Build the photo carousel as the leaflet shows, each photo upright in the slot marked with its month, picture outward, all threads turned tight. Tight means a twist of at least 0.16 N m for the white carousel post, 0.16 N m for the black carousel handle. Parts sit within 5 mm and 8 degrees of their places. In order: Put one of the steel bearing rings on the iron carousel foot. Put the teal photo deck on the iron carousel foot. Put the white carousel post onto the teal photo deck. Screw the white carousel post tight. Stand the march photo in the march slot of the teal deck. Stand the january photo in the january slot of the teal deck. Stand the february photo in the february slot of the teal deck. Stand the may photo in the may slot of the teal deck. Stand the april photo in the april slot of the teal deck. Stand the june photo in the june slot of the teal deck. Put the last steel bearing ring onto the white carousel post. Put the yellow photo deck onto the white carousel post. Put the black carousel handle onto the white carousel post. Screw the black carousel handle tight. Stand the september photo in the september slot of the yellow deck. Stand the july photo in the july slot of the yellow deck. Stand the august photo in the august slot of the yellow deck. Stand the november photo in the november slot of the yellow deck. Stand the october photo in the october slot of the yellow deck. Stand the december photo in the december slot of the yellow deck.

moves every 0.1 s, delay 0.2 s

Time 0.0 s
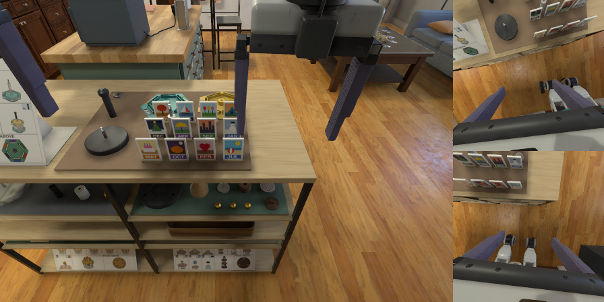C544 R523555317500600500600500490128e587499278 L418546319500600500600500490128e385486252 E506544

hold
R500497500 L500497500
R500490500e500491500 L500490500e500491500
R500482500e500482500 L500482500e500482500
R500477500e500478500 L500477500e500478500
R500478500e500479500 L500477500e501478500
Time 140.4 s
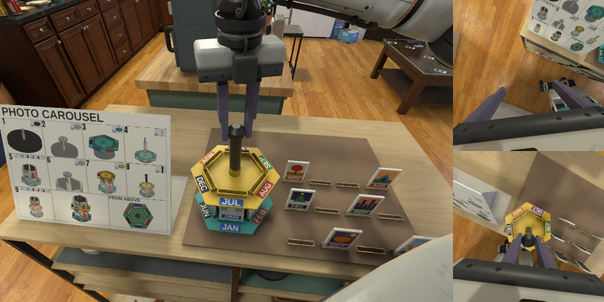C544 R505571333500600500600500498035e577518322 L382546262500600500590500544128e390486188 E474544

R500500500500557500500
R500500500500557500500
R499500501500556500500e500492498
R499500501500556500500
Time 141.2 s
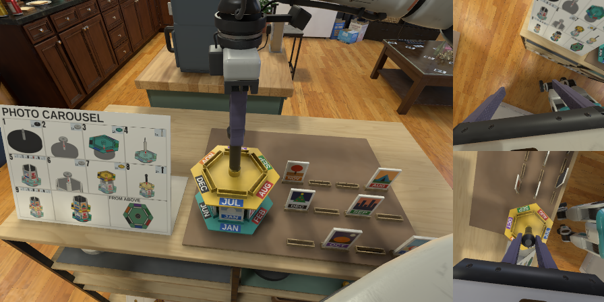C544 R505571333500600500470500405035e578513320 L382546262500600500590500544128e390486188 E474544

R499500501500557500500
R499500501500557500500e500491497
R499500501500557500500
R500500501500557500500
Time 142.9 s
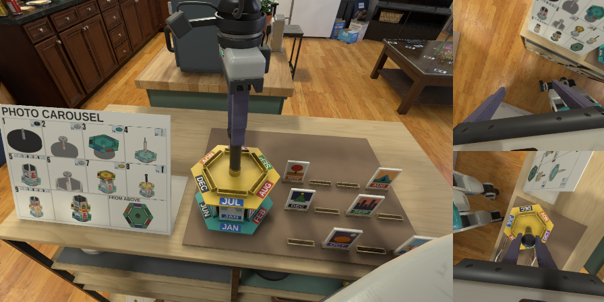C544 R505571333500600500487500599035e578501315 L382545262500600500590500544128e390486188 E474544

hold
R500500499500487500500
R500500499500463500500
R500500500500447500500
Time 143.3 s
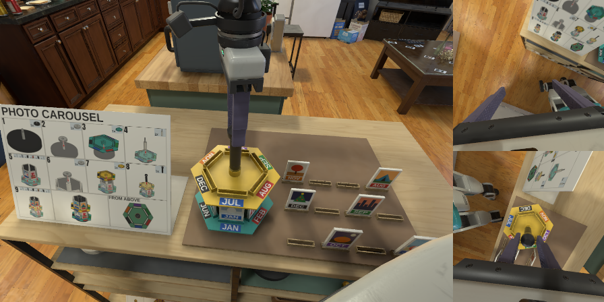C544 R505571333500600500479500598044e578502315 L382545262500600500590500544128e390486188 E474544

R500500501500443500500
R500500500500442500500e501507503
R500500500500442500500
R500500499500442500500
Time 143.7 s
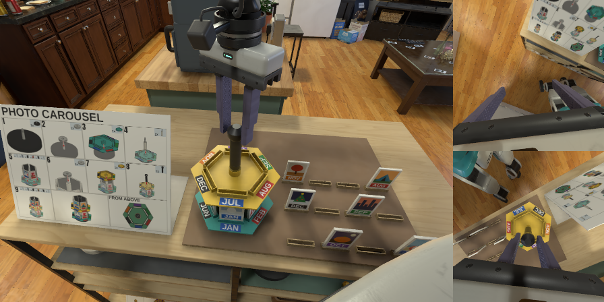C544 R505571333500600500408500539044e578506317 L382545262500600500590500544128e390486188 E474544

R500501500500442500500
R500500500500442500500e501506502
R500500500500442500500
R500500500500442500500
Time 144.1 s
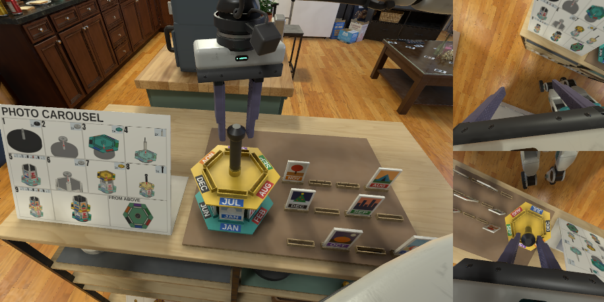C544 R505571333501600500412500452044e578509319 L382545262500600500590500544128e390486188 E474544

R500500500500442500500
R500500500499442501500e501506502
R500500500499442500500
R500500500500443500500
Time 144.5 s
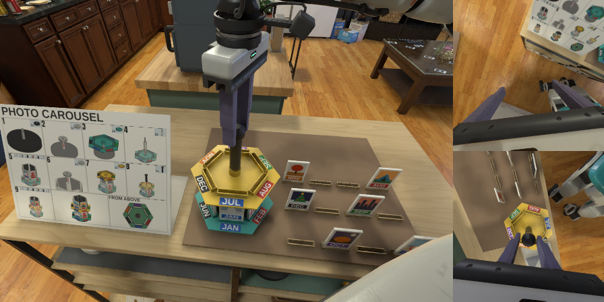C544 R505571333500600500482500402044e578513320 L382545262500600500590500544128e390486188 E474544

R500501500500442500500
R500500500500442500500e500504501
R500500500500442500500
R500500500500442500500
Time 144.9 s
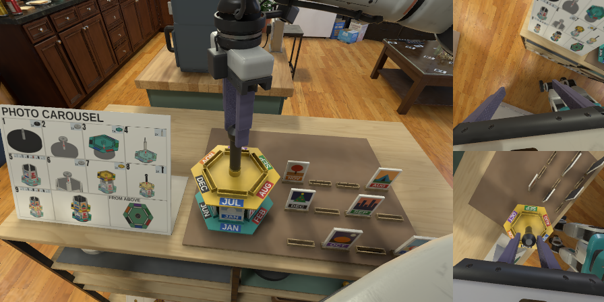C544 R505571333500600500565500424044e578516321 L382546262500600500590500544128e390486188 E474544

R500500500500442500500
R500500500499442500500e500503501
R500500500500443500500
R500500500500456500482
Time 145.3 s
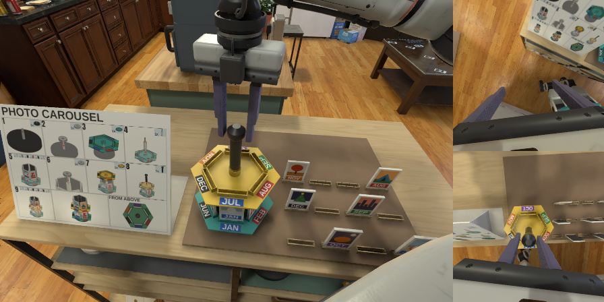C544 R505571333500600500600500492044e578518322 L382545262500600500590500544128e390486188 E474544

R500500500500479499500
R500500500500495500500
R500500500
hold
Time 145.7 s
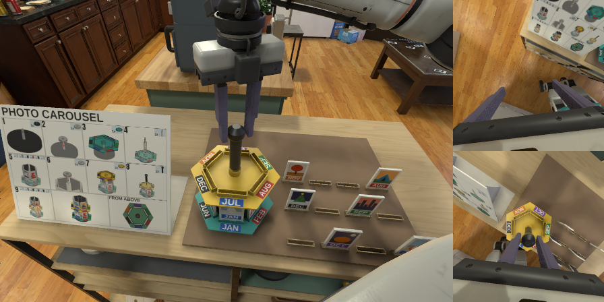C544 R505571333500600500595500532035e577519322 L382546262500600500590500544128e390486188 E474544

hold
R500500500500514500500
R500500500500537500500
R500500500500553500500
R500500500500558500500e501493498
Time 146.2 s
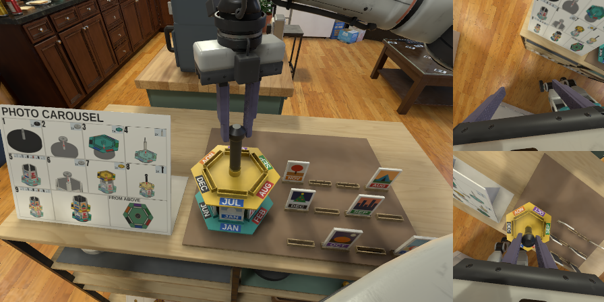C544 R505571333500600500599500516035e577519322 L382546262500600500590500544128e390486188 E474544

R500500500500558500500
R500500500500558500500
R499500500500559500500e501492497
R499500500501559500500
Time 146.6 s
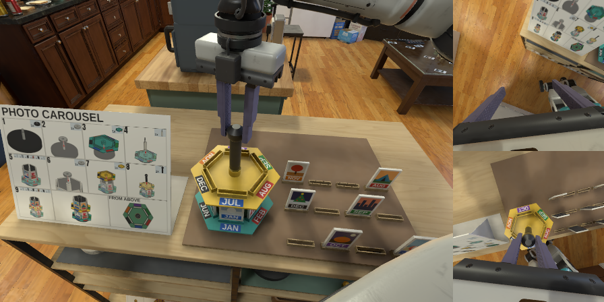C544 R505571333500600500575500434035e578517321 L382546262500600500590500544128e390486188 E474544

R499500500501558500500
R499500501500558500500
R499500501500559500500e500492498
R499500501500559500500
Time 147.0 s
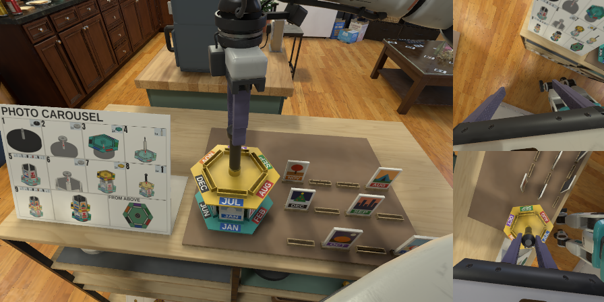C544 R505571333500600500495500400035e578513320 L382545262500600500590500544128e390486188 E474544

R499500501500559500500
R499500501500558499500e499491497
R499500501500558499500
R499500502501559500500
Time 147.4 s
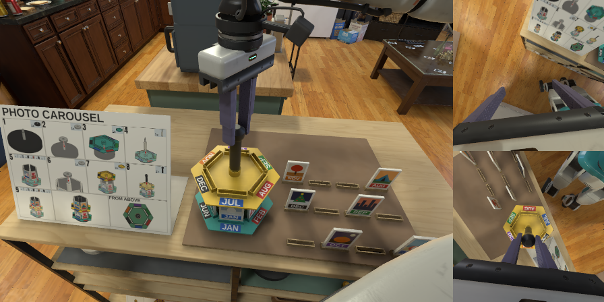C544 R505571333500600499413500451035e578510319 L382546262500600500590500544128e390486188 E474544

R500500502501559500500
R500500502500559499500e499490496
R500500502500558499500
R500500501500558499500
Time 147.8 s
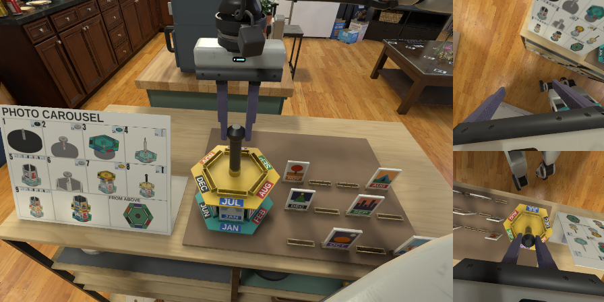C544 R505571333500600500404500528035e578507318 L382546262500600500590500544128e390486188 E474544

R500500501500559499500
R500500501500559499500e498489495
R501500501500545499500
R501500501500521499500
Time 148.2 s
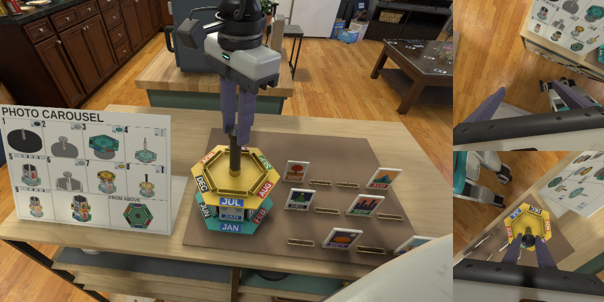C544 R505571333500600500462500593035e578503316 L382546262500600500590500544128e390486188 E474544

hold
hold
R501500501500500500510
R501500501500500500509
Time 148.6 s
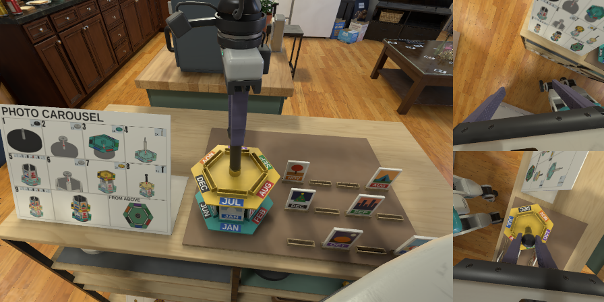C544 R505571333500600500491500600035e578502315 L382545262500600500590500544128e390486188 E474544

hold
hold
R500500500
hold
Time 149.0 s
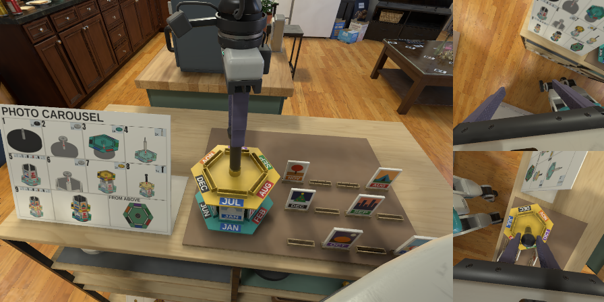C544 R505571333500600500491500600044e578502315 L382545262500600500590500544128e390486188 E474544

R500500499500496500500
R500500500500475500500
R500500500500453500500
R500500500500443500500
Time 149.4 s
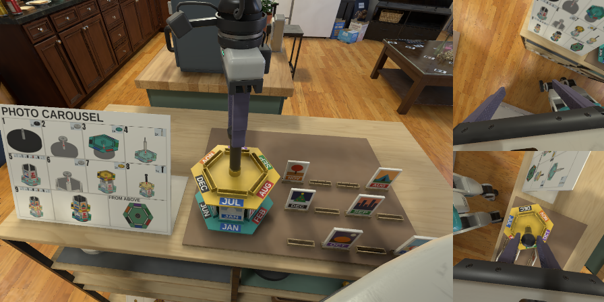C544 R505571333500600500465500594044e578503316 L382545262500600500590500544128e390486188 E474544

R500500500500441500500e500507503
R500500500500442500500
R500500500500442500500
R500500500500441500500
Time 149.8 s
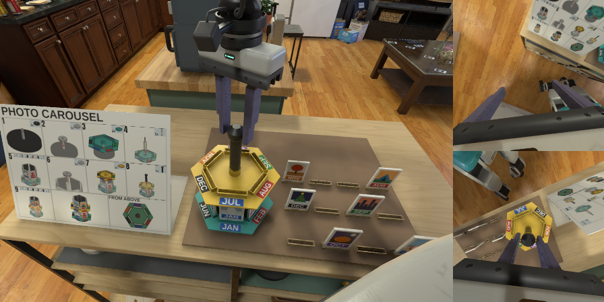C544 R505571333500600500409500542044e578506317 L382545262500600500590500544128e390486188 E474544

R500501500500441500500e500506503
R500500500500442500500
R500500500500442500500
R500500500500442500500
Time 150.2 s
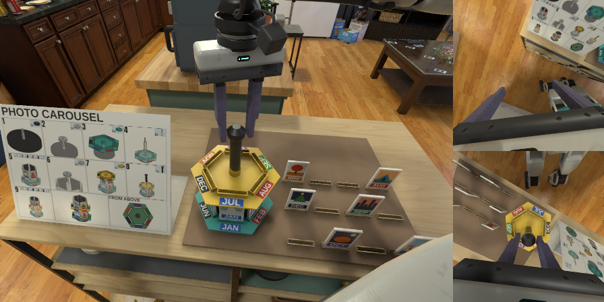C544 R505571333500600500416500445044e578510319 L382546262500600500590500544128e390486188 E474544

R500500500500442500500e500506502
R500500500500441500500
R500500500500441500500
R500501500499442500500e500506502
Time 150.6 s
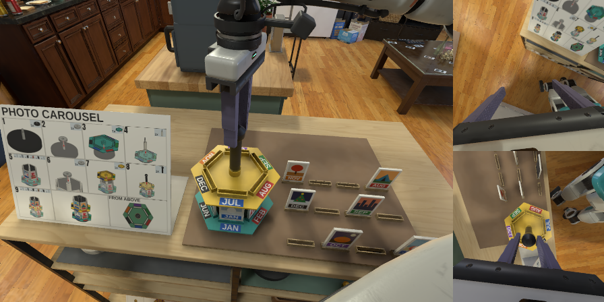C544 R505571333500600500491500400044e578513320 L382546262500600500590500544128e390486188 E474544

R500500500499442500500
R500500500500442500500
R500500500500442500500
R500500500500441500500e499504501
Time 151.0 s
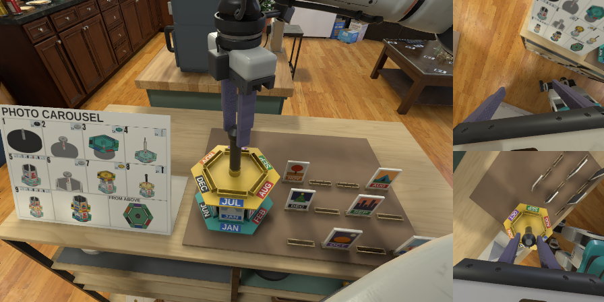C544 R505571333500600500572500431044e578517321 L382546262500600500590500544128e390486188 E474544

R499500500500441500500
R500500500500442500500
R500500500500446500482
R501500500500466500500
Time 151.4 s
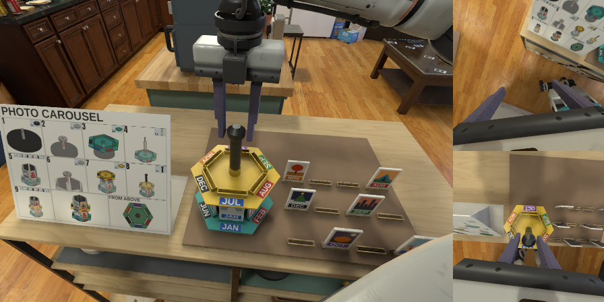C544 R505571333500600500600500503044e578519322 L382545262500600500590500544128e390486188 E474544

R500500500
hold
hold
hold
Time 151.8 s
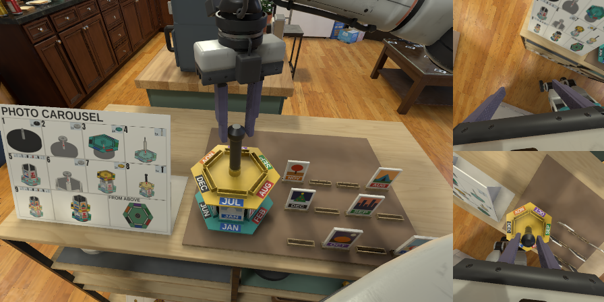C544 R505571333500600500595500532035e577520322 L382545262500600500590500544128e390486188 E474544

R500500500500504500500e500496499
R500500500500525500500e500495499
R500500500500547500500
R500500500500556500500
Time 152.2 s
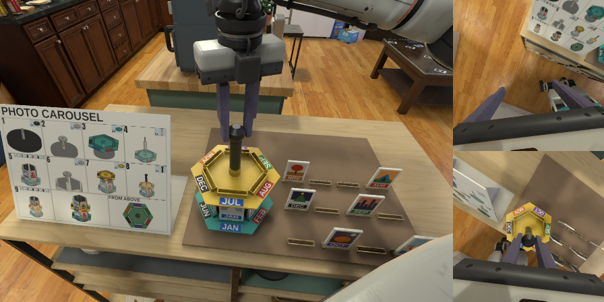C544 R505571333500600500600500506035e577519322 L382545262500600500590500544128e390486188 E474544

R500500500500558500500e501493498
R500500500500559500500
R500500500500559500500
R499500500500559500500e499493498
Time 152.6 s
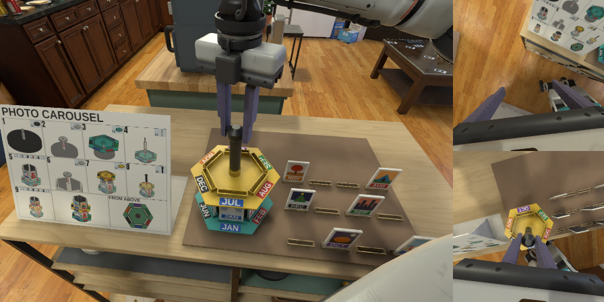C544 R505571333500600500567500426035e578517321 L382546262500600500590500544128e390486188 E474544

R499500500500558500500
R499500500500558500500
R499500501500559500500e501491497
R499500501500559500500
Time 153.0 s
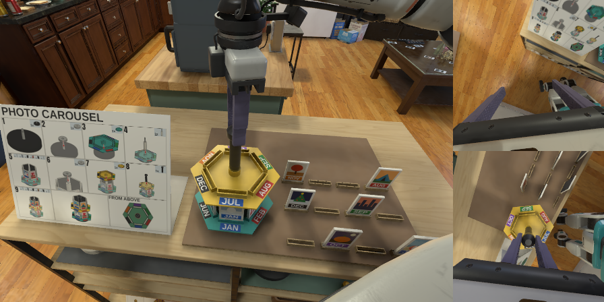C544 R505571333500600500495500400035e578514320 L382545262500600500590500544128e390486188 E474544

R499500501500558500500
R499500501500558500500
R499500501500559500500e500491497
R499500501500559500500
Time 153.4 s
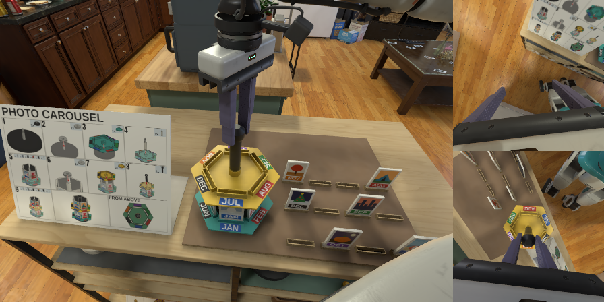C544 R505571333500600500419500442035e578511319 L382545262500600500590500544128e390486188 E474544

R499500501501559500500
R500500502501559500500
R500500502500558500500e499490496
R500500502500558500500
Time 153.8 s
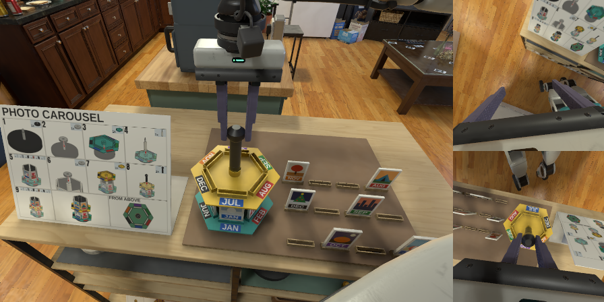C544 R505572333500600500404500528035e578508318 L382546262500600500590500544128e390486188 E474544

R500500501500559499500
R500500501500559499500
R501500501500554499500
R501500501500534499500
